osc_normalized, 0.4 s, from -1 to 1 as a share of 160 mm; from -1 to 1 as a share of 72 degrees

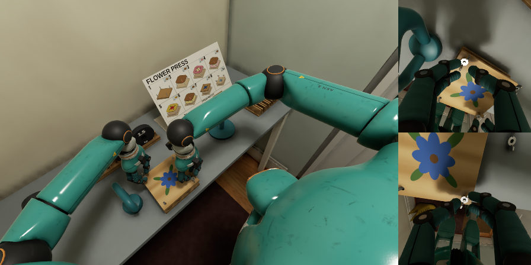R 382 80 887, 0 0 -100, 35 -94 0, 11, tips 0 -15 145, 12 14 147, -12 14 146. L 482 218 887, 0 1 -100, 59 -81 -1, 11, tips 0 15 146, 12 -14 147, -12 -14 147. Base. Camera 99 184 1483, 55 -30 -78, -56 -83 -7

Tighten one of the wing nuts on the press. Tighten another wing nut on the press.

[-0.021, 0.019, 0.001, 0.001, -0.002, 0.634, 0.81, 0.000, 0.000, 0.000, 0.000, 0.000, 0.000, 0.000, 0.000, 0.000, 0.024, -0.014, 0.001, 0.002, -0.008, 0.634, 0.82, 0.000, 0.000, 0.000, 0.000, 0.000, 0.000, 0.000, 0.000, 0.000, 0.000, 0.000, 0.000]
